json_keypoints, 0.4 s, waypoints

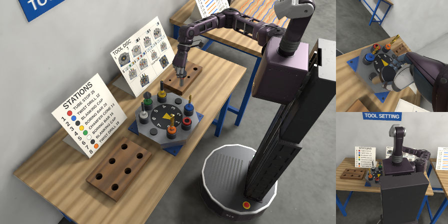R 471 -60 1021, -1 0 -100, 2 100 0, 40, tips 14 12 105, 21 66 105, 5 64 105, -8 35 48, -18 35 43. Base. Camera 220 920 1997, 19 -58 -79, -95 -32 1
{"arm": {"points": [471.7, -59.3, 1141.0, 470.1, -89.9, 1021.2, 471.5, -29.7, 1020.9], "thumb": [13.6, 12.4, 104.6], "index": [20.5, 65.9, 105.4], "middle": [5.5, 64.4, 105.4], "ring": [-8.1, 35.3, 47.6], "little": [-18.4, 35.2, 43.0]}, "base": [0.0, 0.0, 0.000]}

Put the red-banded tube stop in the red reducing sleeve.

{"arm": {"points": [409.7, 82.1, 1142.9, 413.4, 59.9, 1022.8, 404.6, 104.2, 1022.9], "thumb": [15.4, 43.6, 96.3], "index": [18.9, 49.6, 102.3], "middle": [5.0, 49.3, 100.9], "ring": [-8.3, 34.5, 48.3], "little": [-18.1, 35.2, 42.9]}}
